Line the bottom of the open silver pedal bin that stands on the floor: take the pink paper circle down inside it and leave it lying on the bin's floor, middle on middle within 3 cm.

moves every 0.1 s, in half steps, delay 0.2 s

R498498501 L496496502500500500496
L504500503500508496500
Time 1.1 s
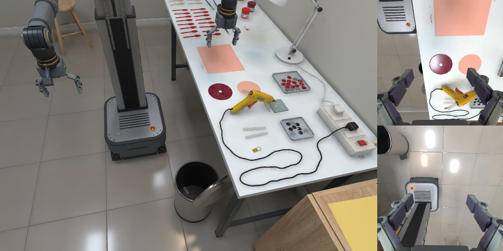C550 R390661412500600500403500477106e371595490 L544645482500600500597500523106e546534543

L512506505499520489489
L523516508501536481500
L532524508501550472489
L538532507503562467500
L540536503504568461489
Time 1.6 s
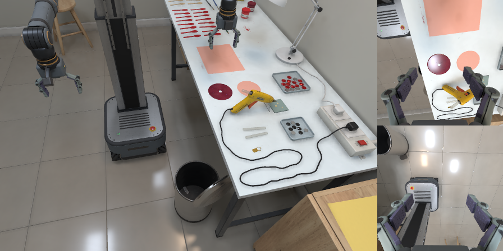C550 R390661412500600500403500477106e372595490 L547647482506600500599494510094e544538546

L541540501510570459500
L539542497513570457490
L537542496517568455500
L537542496518568454489
L535540497522566452500
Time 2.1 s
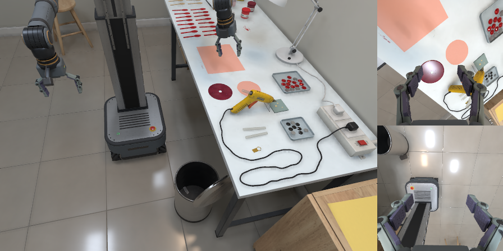C550 R390661412500600500403500477106e372595490 L556656482532595496587469461072e531559554

L534540496525564450489
L533538494527562449500
L532536492530560450490
L529534491530560450500
L527534490533560451491
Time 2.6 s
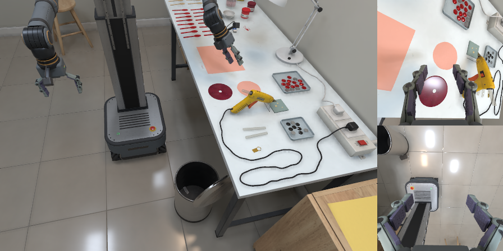C550 R390661412500600500403500477106e372595490 L564664481557582490550457425056e513576555

L523534488534562453500
L520534487536562453491
L518534486538562457500
L516534487537560460494
L514530488534552466500
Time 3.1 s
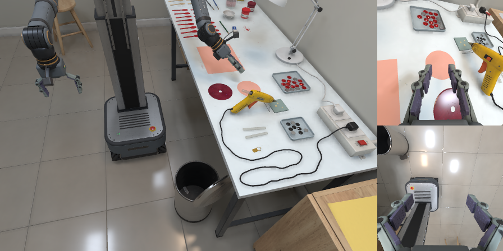C550 R390661412500600500403500477106e372595490 L570671478575562478498470405036e502585549

L511526492529544473500
L506516494520530482500
L504506498510516490500
L499502503504506495500
L498498501
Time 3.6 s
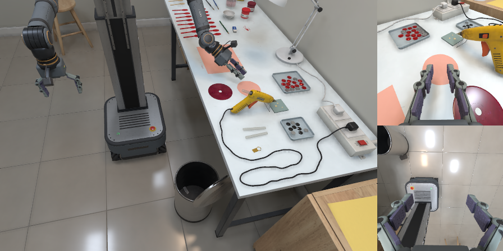C550 R390661412500600500403500477106e372595490 L574678476578550463458498409030e500588542

hold
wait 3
L499496503
L497496504
hold
hold
